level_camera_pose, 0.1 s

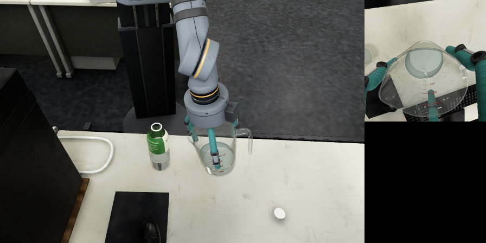R 93 566 416, 21 98 0, 85 -19 49, 115. Camera 737, 0 74 67, 100 0 0
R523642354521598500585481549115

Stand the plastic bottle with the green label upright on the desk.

R521638353527596498589476540109
